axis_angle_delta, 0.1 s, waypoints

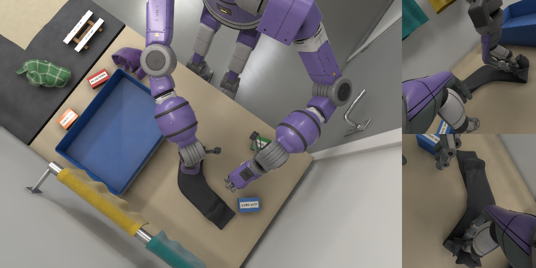R 491 124 32, -47 -25 -84, 80 29 -53, 0, tips 15 38 124, 22 51 126, 4 51 125, -13 47 122. L 489 293 84, 0 -1 -100, -92 39 0, 40, tips 15 -19 124, 21 -75 125, 4 -75 125, -12 -75 122. Base. Camera 581 199 1302, -13 -7 -99, -47 88 0

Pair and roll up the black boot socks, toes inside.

right position: 0.0 0.1 0.1; rotation: 0.59 -0.80 -0.07 0.4; thumb: 0.4 3.1 -1.5; index: -0.3 -1.9 -0.9; middle: 0.1 -0.9 -0.4
left position: 0.0 -0.1 0.0; rotation: 0.57 -0.28 0.77 0.4; gripper: 4.1; thumb: 0.0 0.0 0.0; index: 0.0 -0.1 0.0; middle: 0.0 0.0 0.0
base: 0.0 0.0 0.0
